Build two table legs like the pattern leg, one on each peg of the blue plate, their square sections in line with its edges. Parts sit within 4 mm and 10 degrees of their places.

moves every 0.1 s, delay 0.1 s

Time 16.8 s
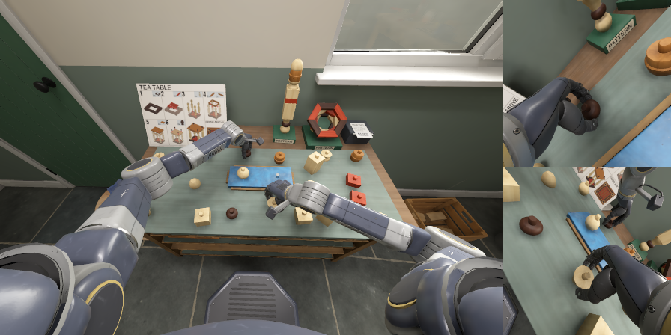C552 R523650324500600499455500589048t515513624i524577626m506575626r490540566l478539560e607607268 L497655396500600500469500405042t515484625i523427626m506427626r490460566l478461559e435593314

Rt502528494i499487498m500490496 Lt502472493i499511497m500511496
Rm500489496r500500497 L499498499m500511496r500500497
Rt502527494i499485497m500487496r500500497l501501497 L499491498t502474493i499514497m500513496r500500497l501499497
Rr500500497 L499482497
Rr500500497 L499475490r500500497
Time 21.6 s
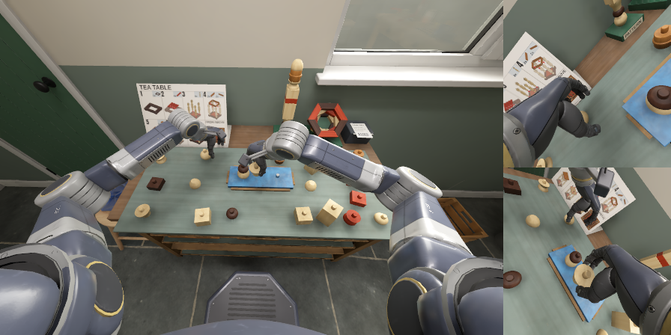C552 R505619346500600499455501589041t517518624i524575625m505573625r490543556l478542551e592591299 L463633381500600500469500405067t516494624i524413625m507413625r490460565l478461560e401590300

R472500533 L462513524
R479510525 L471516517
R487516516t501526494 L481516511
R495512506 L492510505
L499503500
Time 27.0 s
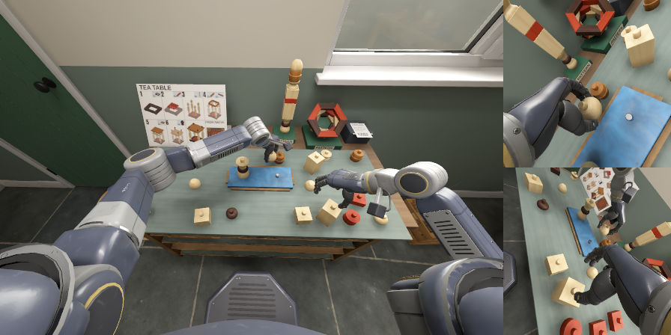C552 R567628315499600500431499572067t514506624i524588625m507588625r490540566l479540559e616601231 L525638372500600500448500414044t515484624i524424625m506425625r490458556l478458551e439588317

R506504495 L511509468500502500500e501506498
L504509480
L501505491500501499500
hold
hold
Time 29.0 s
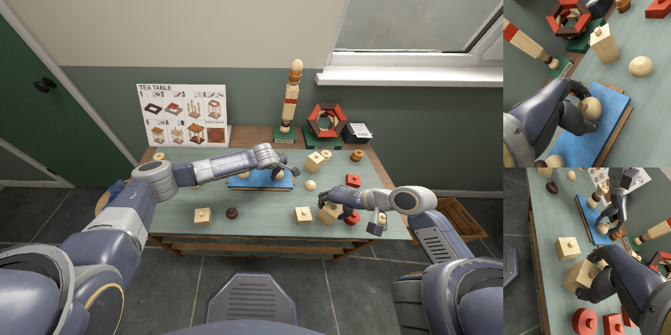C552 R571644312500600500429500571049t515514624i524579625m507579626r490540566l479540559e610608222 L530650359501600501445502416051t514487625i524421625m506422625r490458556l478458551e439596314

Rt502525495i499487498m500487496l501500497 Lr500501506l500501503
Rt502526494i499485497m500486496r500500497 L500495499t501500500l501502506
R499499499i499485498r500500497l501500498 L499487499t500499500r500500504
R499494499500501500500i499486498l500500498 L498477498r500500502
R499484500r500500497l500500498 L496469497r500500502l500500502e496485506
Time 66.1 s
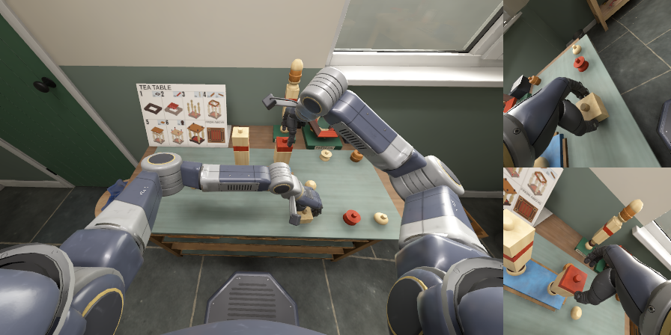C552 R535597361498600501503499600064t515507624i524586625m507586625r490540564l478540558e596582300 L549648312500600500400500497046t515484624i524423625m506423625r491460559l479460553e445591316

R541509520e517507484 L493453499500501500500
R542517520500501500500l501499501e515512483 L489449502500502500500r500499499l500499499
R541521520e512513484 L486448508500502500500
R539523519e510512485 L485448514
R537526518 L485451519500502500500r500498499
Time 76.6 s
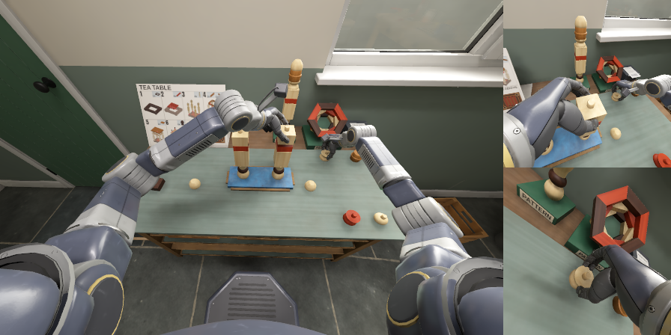C552 R594651388500600500505500600042t515517624i523575625m506574625r489542556l478542551e601600284 L530595358564576495494499400046t515484624i524423625m506423625r490457556l478459551e427590314

L499504499
L499502499
hold
L499501498
hold
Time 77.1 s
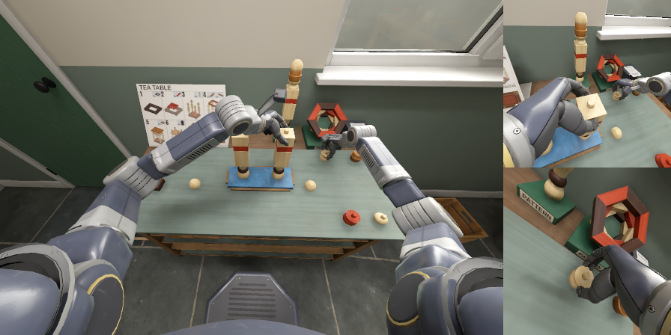C552 R594651389500600500505500600042t515517624i523575625m506574625r489542556l478542551e601600284 L530597358564576495494499400046t516484624i524423625m506423625r490457556l478459551e426592313

hold
Rt501526494r500501500 Lt501479496i499510499m499510498
Lt500493499i500503499m500503499
Lt500501500i500499500m500499500
Lt500502500i500498500m500498500
Lt500503500i500497500m500497500
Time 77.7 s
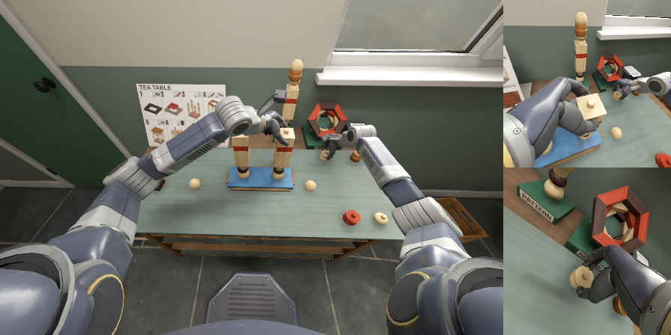C552 R594651389500600500505500600042t514517624i523574625m506574625r490543556l478542551e601600284 L530598358564576495494499400050t516486624i524421625m507421625r490457556l478459551e426592313

Lt500504500i500496500m500496500
Lt500507500i500494500m500493500r500502504l500500503
Lt499505500m500496500r500501503l500501503
Li499498500r500502507l501502506
Lt499500500r500501504l500501504
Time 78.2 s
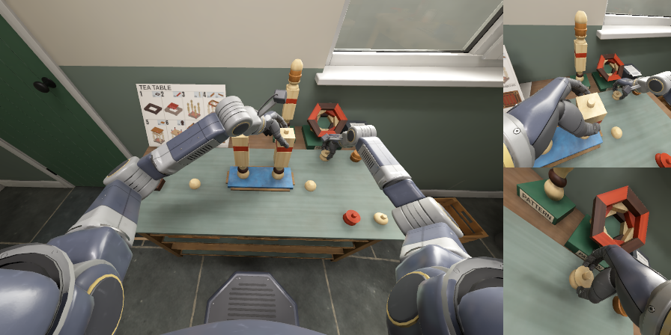C552 R594651389500600500505500600042t514517624i523574625m506574625r490543556l478542551e601600284 L530598358564576495494499400063t516492624i524415625m507415625r490458559l478459553e426592313

R499497499 L499497499t500501500i500499500m500499500r500500504l500500503
R499490499 L499489499i500499500r500500502l500500502
R499479498 L499479499r500500502e501486506
R500467494500499500500 L495469500r500500502e500479508
R499458490500498500500 L488464501500500501500r500500502l500500501e497477507
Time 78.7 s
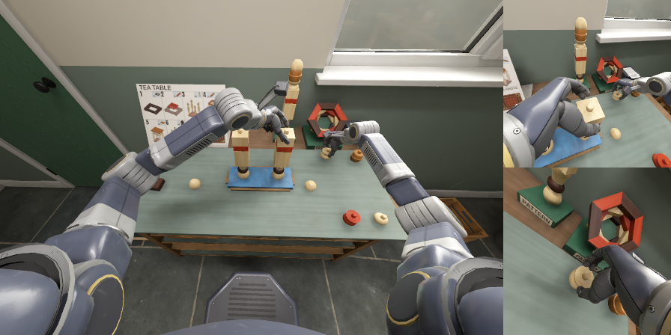C552 R593645388500600500505500600042t514517624i523574625m506574625r490543556l478542551e602599284 L530592358564576495494499400064t515493624i524414625m507414625r490459564l478460558e427589314

R496453486500497500500 L471470504500500503500r500501501e487482501
R492450484500497500500 L456479507500500504500r500501501e476489494
R487450483500497500500 L448488509500500505500l501500501e470494489
R484451482499496500500 L446495509501500506500e472497487
R480453482499496500500 L447500509501500506500e473500485
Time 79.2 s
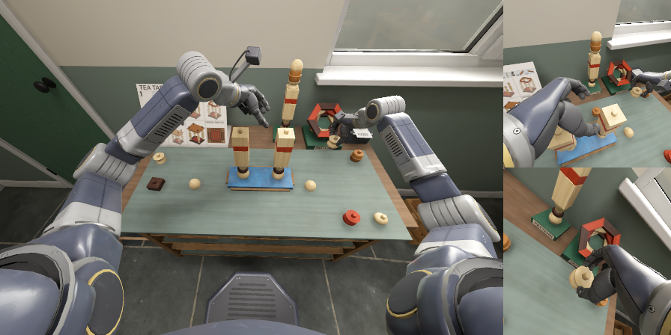C552 R590620381500600501499499600042t514517624i523574625m506574625r490543556l478542551e609592281 L510580363559581495494499400064t515493624i524414625m507414625r490460566l479460559e417581313

R476455482500496500500 L448503509500500506500e474501484
R471458481500496500500 L448506510500500507500
R468460482499496500500e500481509 L449509510500500508500
R465463482499496501500e498480511 L449512509500500508500
R462466483500496501500e495481513 L450514509501500507500
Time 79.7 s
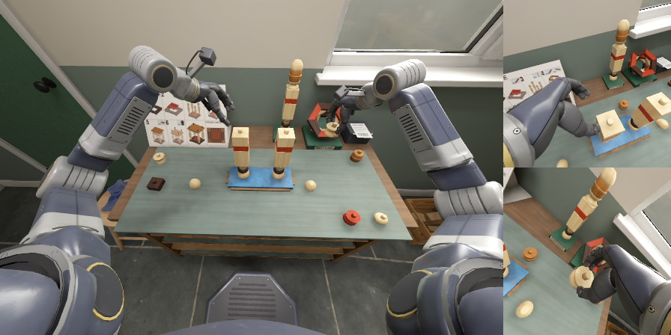C552 R575596371500600500492500600042t514517624i523574625m506574625r490543556l478542551e611582284 L481584369548588496494499400064t515493624i524414625m507414625r490460566l479460559e404582305

R459469483500495500500e491483516 L451516509501500507500
R457472483500496500500e488483518 L452517509500500508500
R455476484500496500500e487482518 L453519508500500508500
R453480485499496500500 L453522508501500508500
R453484486499497500500 L454524508501500508500
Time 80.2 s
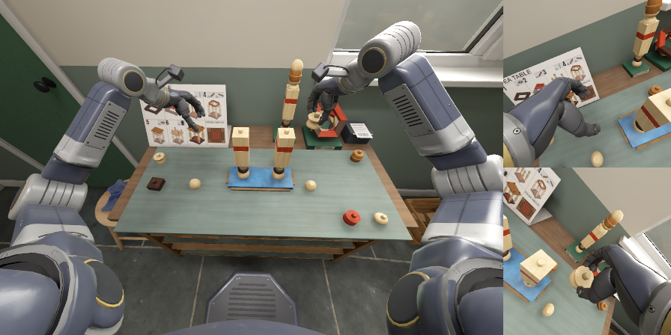C552 R551581363500600500484500599042t514517624i523574625m506574625r490543556l478542551e607572292 L454594375535594497494499400064t515493624i524414625m507414625r490460566l479460559e395584296

R455488487500497500500 L455524508500499508500e492504488
R463496489 L456526508500499508500e493504488
R473502492500498501500 L457527508501500508500e495506489
R487503495 L459529507501500508500e497507491
R497501498 L460530507501500508500e498507493
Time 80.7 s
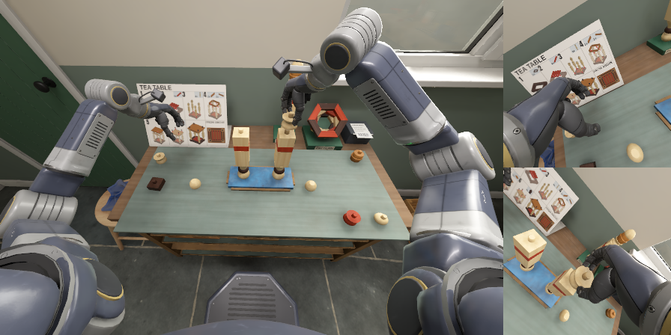C552 R531578358500600500479500598042t514517624i523574625m506574625r490543556l478542551e598566301 L429609381521598498494499400064t515493624i524414625m507414625r490460566l479460559e391588288

L461531507501500507500
L461532507501500507500
L461534506500500507500
L463535506500499506500
L466536506501499506500e504506501
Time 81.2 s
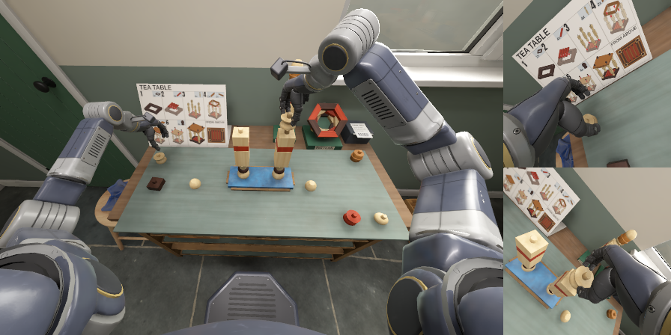C552 R531578358500600500479500598042t514517624i523574625m506574625r490543556l478542551e597567302 L406627386508600499494499400064t515493624i524414625m507414625r490460566l479460559e390593285

L470535506501500506500e504504502
L477530504501500504500
Rt503526493 L485524502501500503500
L492513500
hold
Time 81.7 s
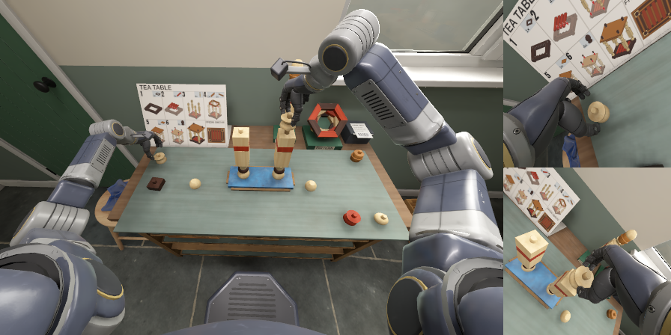C552 R531578358500600500479500598042t514517624i523574625m506574625r490543556l478542551e597567302 L392644389500600500495500400064t515493624i524414625m507414625r490460566l479460559e393596285

hold
hold
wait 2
R501500499 L502498500
R502500499 L503498500
hold
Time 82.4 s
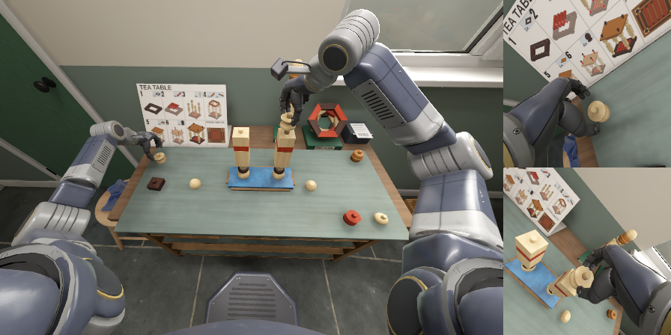C552 R531578358500600500479500598042t515517624i523574625m506574625r490543556l478542551e597567302 L392645389500600500495500400064t515493624i524414625m507414625r490460566l479460559e393597285

hold
hold
R501505498 L501503498
R502510498501500500500 L501508498t500496500i500504500m500504500
R502511498 L501511499t500495500i500505500m500505500
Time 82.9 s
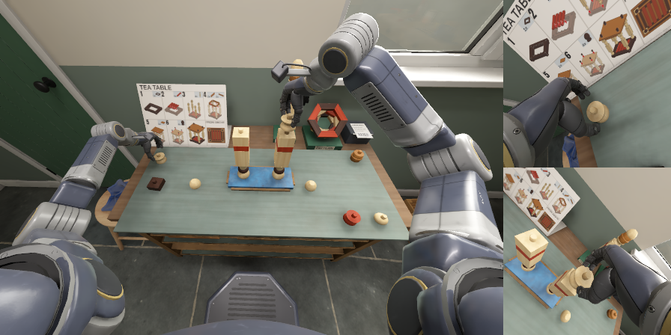C552 R531580358500600500479500598042t515517624i523574625m506574625r490543556l478542551e597568301 L393646389500600500495500400064t515493624i524414625m507414625r490460566l479460559e393597285

R501511499 L501510499i500505500m500505500
R500509499 L500508499t500496500i500505500m500505500
R500507499t501520496i499489498m500491497 L500506499t500496500i500505500m500505500
R501505499t500507499i500496499m500497499 L501504499t500496500i500505500m500505500
R501503498t500499500i500501500m500501500 L501502499t500496500i500505500m500505500
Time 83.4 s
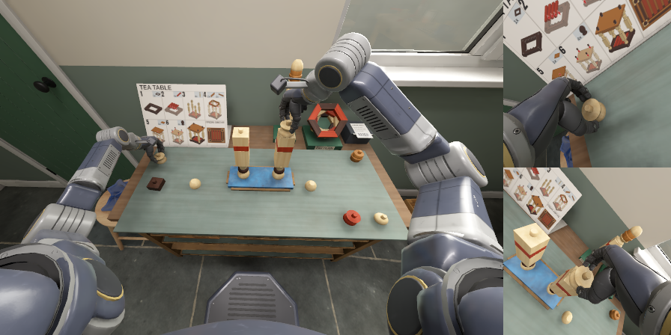C552 R531585358500600501479499598042t515517624i523575625m506574625r490543556l478542551e598572300 L393651389500600500495500400050t515486624i524422625m506422625r490460566l479460559e394599285

Rt500498500i500502500m500502500 Lt500496500i500505500m500505500
R501499499t500497500i500503500m500503500 Lt500501500i500501500m500505500
Rt500497500i500504500m500504500 Lt500491499i500503499m500503499r500500499l500500499
Rt500495500i500506500m500506500r500498503l500498504 Lt501480497i499508499m500507498r500500497l500500497
Rr500497504l500499503 Lt502471494i499512498m499510497
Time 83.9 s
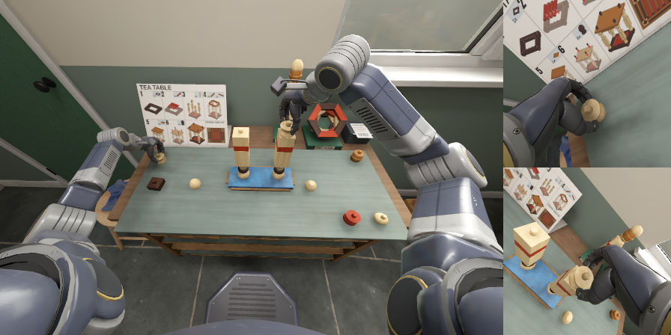C552 R531586358500600501479499598051t515513624i524579625m506579625r490543556l478542551e598572300 L393651389500600500495500400045t515485624i524425625m506426625r490460566l479460559e395599286

R501498499m500504500r500498506l501498506 L501497499t502474494m499511497r500500497
R501490499t500497500i500503500m500504500r500499503l501500503e499490502 L501489498t502473494i499515497m499514496r500500497l501499498
R504483499500501500500i500503500r500500502l500500503 L502480498m500514496l501499498
R518484503500502500500r500500502l500500502 L509470497500501500500r500500497l501499498
R535491509500503500500 L518463494499502500500m500513496r500500497l500500498e493486500
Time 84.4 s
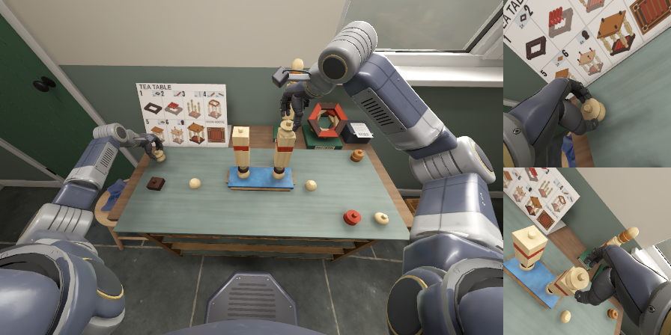C552 R533580359500600501480499598062t514508624i524585625m506585625r490540562l478540557e599568300 L394645389500600500495500400042t516483625i524426625m506426625r490460561l479459555e394598285

R547502512500505500500r500500502 L528460492499502500500e492485499
R551511513500506500500r500500502l501500501 L535461491500502500500r500499497l500500498
R551516514500506500500r500500502 L538463490500503500500
R549518514500506500500r500500502l501500501e515514482 L539465489500503500500
R548521513501507500500e514514481 L540466489500503500500r499499499l500499499
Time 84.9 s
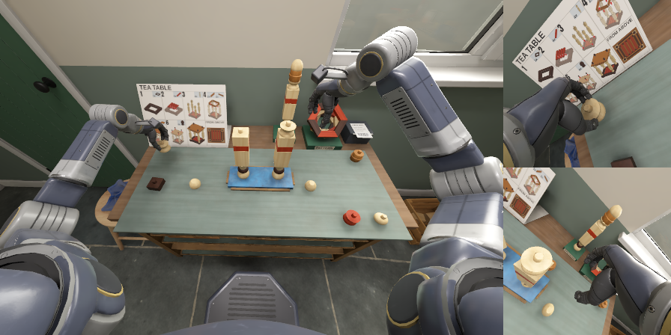C552 R558585366500600500490500599063t514508624i524585625m506585625r490540565l479540559e607573292 L410625384500600500490500401042t516483625i524426625m506426625r491459557l479459552e390593284

R547523513501508500500e511514483 L540467488500504500500
R546525512500508500500e508513486 L541468488500504500500
R546526512500508499500 L542470488499503499500r500499499l500500499
R545527512500507499500 L542470489499503499500e505484516
R543528512500507500500 L542470489500504500500e506482517
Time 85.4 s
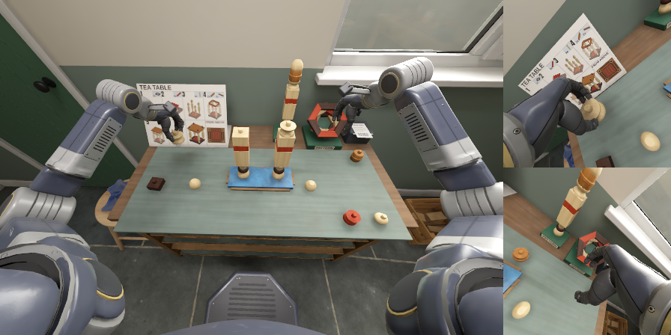C552 R584599373500600500504500600063t514508624i524585625m506585625r490540566l479540559e613580283 L433608378500600500484500401042t516483625i524426625m506426625r490458556l478458551e390587289

R543529512500508500500 L543470488500504500500e509483519
R542530511501508500500 L543471487500504500500e511482520
R541532511501507500500 L543472487500504500500e513481521
R541533511500507499500 L543472488500503500500e516481522
R539534511500507499500 L543472488500503499500e520481523
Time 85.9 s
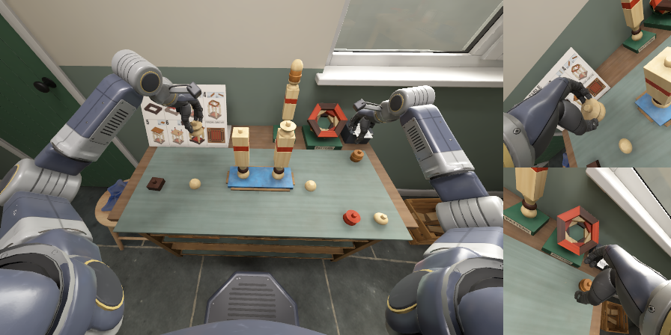C552 R608616379500600500518500598063t514508624i524585625m506585625r490540566l479540559e613587279 L456592371499600500477500403042t516483625i524426625m506426625r490458556l478459551e395576299

R538534511501507500500 L543473488499503499500e521479522
R535535510501506500500 L544475487499503500500
R532534509501505499500 L544476487500503500500
R524530507501504499500 L544479487500503500500
R515524504500503500500 L542485488500502500500
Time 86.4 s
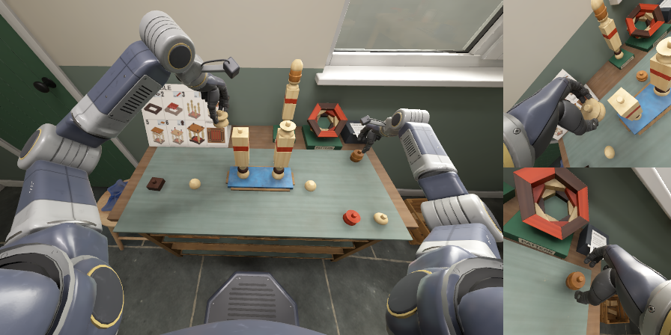C552 R628636384500600500529500596063t514508624i524585625m506585625r490540566l479540559e609590281 L480578364500600500471500404042t516483625i524426625m506426625r490458556l478459551e407565310

R506513502 L533497490500502499500e520493511
L521507493
R498498499 L509507496
hold
hold
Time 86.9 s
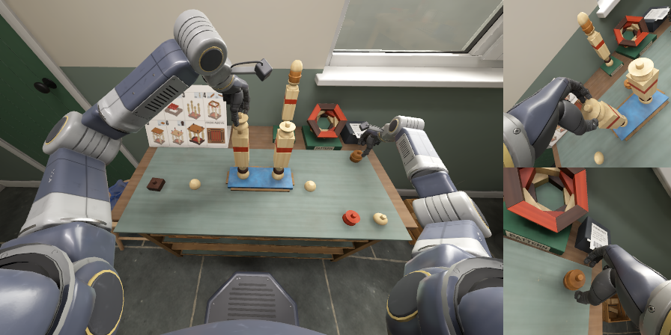C552 R631642385500600500531501595063t514508624i524585625m506585625r490540566l479540559e607592284 L494579360500600500469500405042t516483625i524426625m506426625r490458556l478459551e417562316

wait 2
R498498499
R497497499 L497500498
L496500498
R498498499
hold
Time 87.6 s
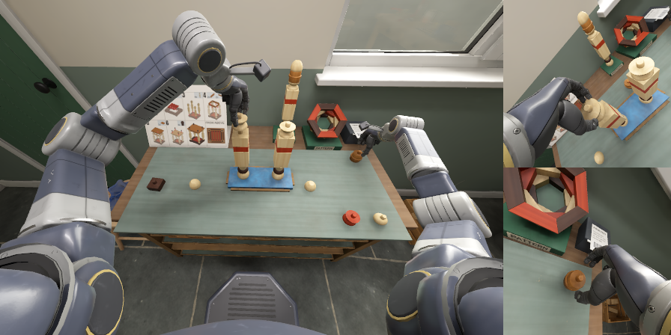C552 R630641385500600500531500595063t514508624i524585625m506585625r490540566l479540559e607592284 L493579360500600500469500405042t516483625i524426625m506426625r490458556l478459551e417563315

hold
R499505498 L500505500501500500500
R499512498t501506500i500495500m500496500 L500510500
R499514499m500495500 L499511499501500499500
R499513499t500506500i500495500 L499510499
R499511498t500505500i500495500m500495500 L499509499
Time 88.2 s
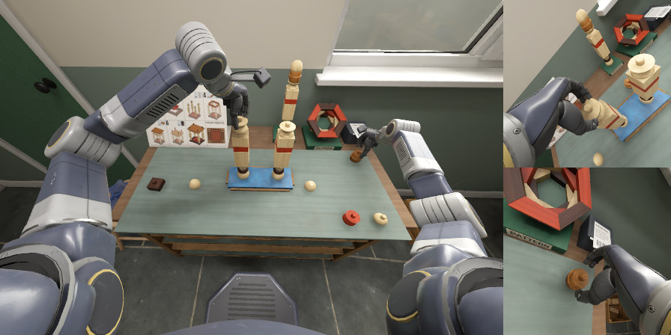C552 R630646385500600500531500595056t515512624i524582625m506582625r490540566l479540559e606593284 L493582360501600501469501405042t516483625i524426625m506426625r490458556l478459551e416565315

R499508498t500504500i500495500m500495500 L499507499t501480496i498511498m500510498r500499500
R499505499t500504500i500495500m500495500 L499505499t500493499i499504499m500503499r500499500
R499503499t500503500i500495500m500495500 L499503499t500501500i500499500m500499500r500501500
Rt500504500i500495500m500495500 Lt500502500i501498500m500498500r500501500
Rt500499500i500500501m500495500 L499499498t500503500i500497500m500497500
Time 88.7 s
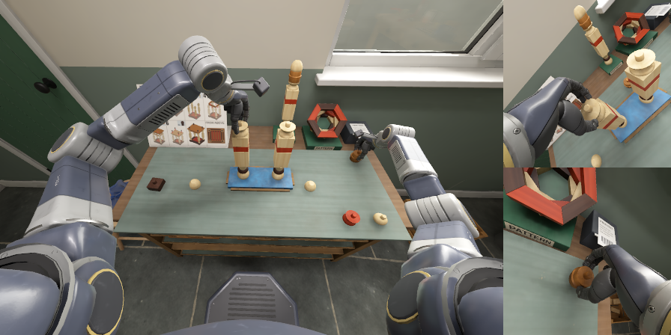C552 R630650385500600500531500595043t515517624i524575625m506575625r490540566l479540559e605595284 L493586361501600501469501405044t515484624i524425625m506425625r490457556l478459551e415568315

Rt501508499i500497499m500497499r500500499 Lt500504500i500496500m500496500
Rt501519497i499493498m500494498r500500497l500500497 Lt500505500i500493500m500493500r500500503l500500503
Rt502527494i499488497m500490497 L499499499t500503500i500495500r500501503l500501503
R499497499r500500497 L499498499r500501507l501502506
R498490499501500500500t502525493i499486497m500487496r500500497l501501498 L499490499t500502500i499497500m500497500l500501503
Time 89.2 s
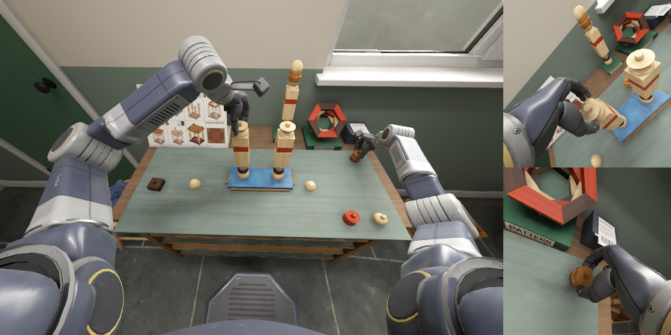C552 R630651385500600500531500595039t515519624i524573625m506574625r490540564l479540557e605595284 L493586360501600501469501405057t515490625i524418625m506418625r490458558l478459553e415568315

R496480500t502525494l501501498 L496484500e501487501
R487472501500498500500r500500497l501501498e506491500 L481490505m500498500r500501503l500500502
R476467502500496500500r500501497l500500498e506490501 L465501511500500500500i500499500r500500502
R466464503500495499500e503490503 L456513513r500500502
R461463503500494499500r500501497l500500498 L454522512l500500502
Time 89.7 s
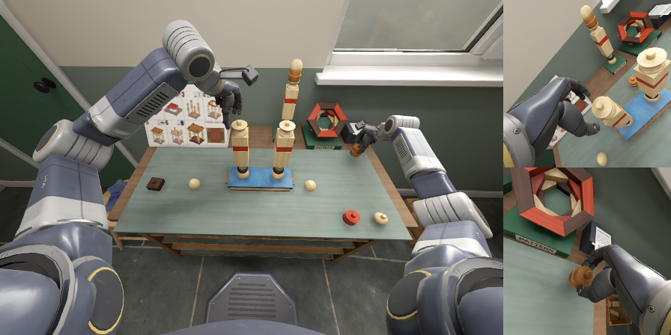C552 R624639386500600500528500596039t515520624i525573625m506573625r490540560l479541554e607592283 L485582363501600501469501405061t515491625i523415625m506415625r490460565l478460557e410566313

R460464502500494500500 L455528510
R460466501500494501500 L457530507l501500501
R459467500500493501500r500501499l500501499 L459532505500500501500e479525475
R457468499500492500500 L460535502e481523474
R457468498500492500500e496485512 L463538498l500501500e484525472
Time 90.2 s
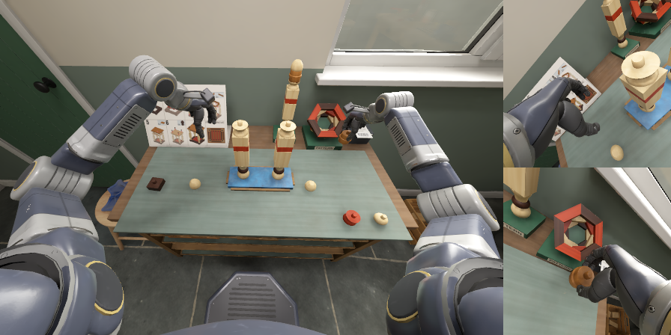C552 R603620388500600501517499599039t515520624i525573625m506573625r490541557l478541552e607587286 L462597369501600500469501405062t515491625i524415625m506415625r490460566l479460559e397579300

R457469497499492500500r499501499l500500499e495485512 L466541494e488527471
R457470495500492500500e493486513 L470543490e490528469
R457471495500492501500e492487513 L475544486
R457472494500492501500 L481544481
R456472492500492500500 L486545477
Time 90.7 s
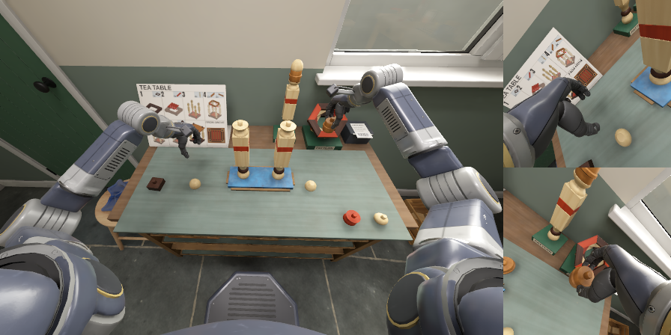C552 R580604388500600500501500600039t515520624i525573625m506573625r490543556l478542551e605579292 L444620367500600500469501405062t515491625i524415625m506415625r490460566l479461559e390594283

R455473491500492500500 L492543474e502526466
R455474490500492500500 L497541474
R456475489500492500500 L500535479
R456476488500491501500e485483514 L502527485
R456477487499492501500 L502514492
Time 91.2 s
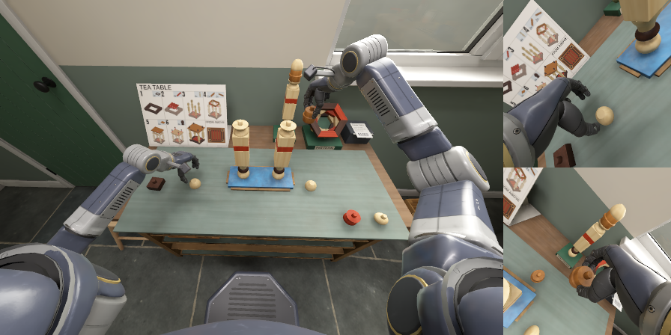C552 R555589384501600501486499599039t515520624i525573625m506573625r489543556l478541551e599573300 L440643354500600501469501405062t515491625i524415625m506415625r490460566l479461559e391609264

R456477485500492500500
R455478484500492500500 L500500499
R455479483500492500500
R455481481500493500500e479486512
R455482480500493501500e477485511
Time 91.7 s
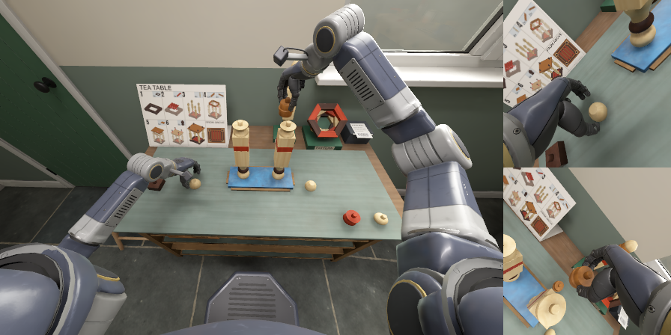C552 R530578377500600500471500596039t515520624i525573625m506573625r489543556l478541551e589565307 L441648353500600500469501405062t515491625i524415625m506415625r490460566l479461559e392611262

R455483479500493501500e476487510
R456484478500494500500e475487509
R458487478500494500500
R460491478500495500500
R468497481500496500500
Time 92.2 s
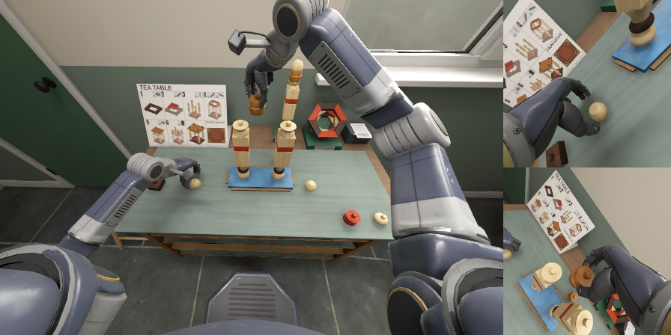C552 R505569366500600500459500591039t515520624i525573625m506573625r489543556l478541551e576558312 L441648353500600500469501405062t515491625i524415625m506415625r490460566l479461559e392611262

R477502485500497500500
R489503491
hold
R502499499500500501500
hold
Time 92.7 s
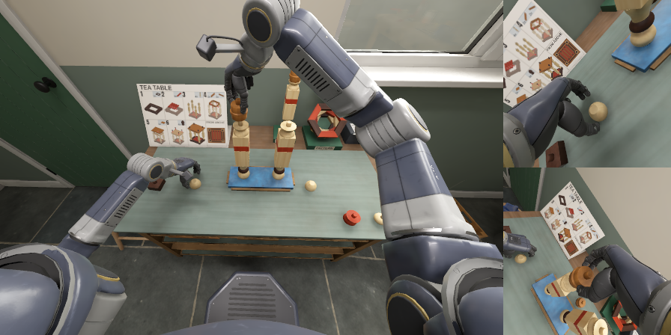C552 R493569360500600500455500589039t515520624i525573625m506573625r489543556l478541551e570557314 L441648353500600500469500405062t515491625i524415625m506415625r490460566l479461559e393611262

Rt503526493i498487498m500487496r500501500
hold
L501499498
R503500498 L502499498
hold
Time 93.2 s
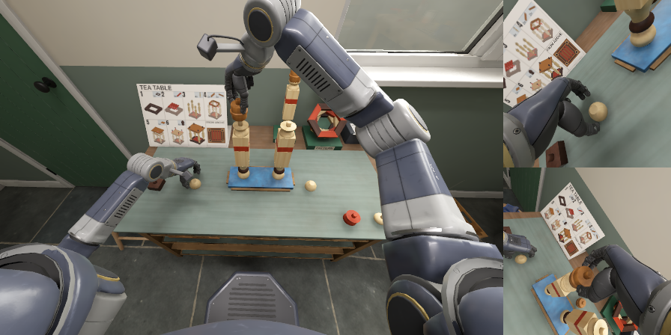C552 R493569360500600500455500589039t516520624i524573626m506573625r490543556l478541551e570557314 L441648352500600500469501405062t515491625i524415625m506415625r490460566l479461559e392611262

hold
hold
hold
R501504499 L501505500500500501500
R501509499500500501500 L501511500t500496500i500504500m500504500
